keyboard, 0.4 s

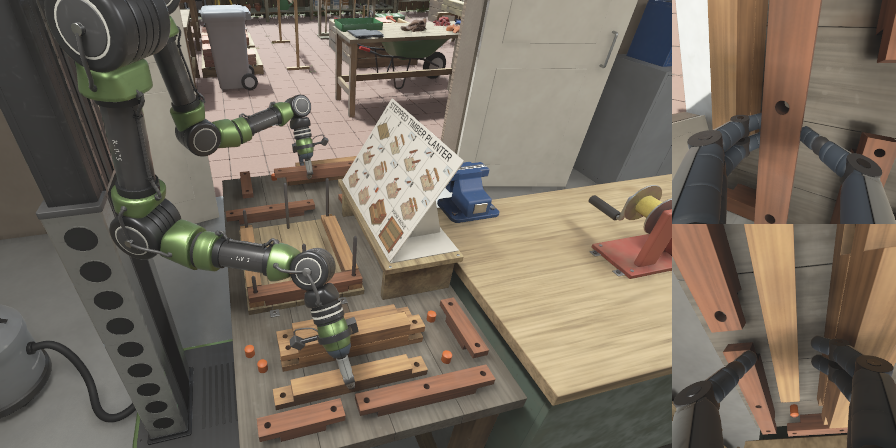R 24 735 516, 20 98 5, -25 0 97, 60, tips 0 -39 146, 12 37 147, -12 38 147. L -97 712 1313, 4 96 27, 27 25 -93, 32, tips 0 24 144, 12 -26 146, -12 -25 146. Base. Camera 1626, 0 59 81, 100 -1 0

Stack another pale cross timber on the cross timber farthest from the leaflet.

L> a29 r48 s88 q1 x15
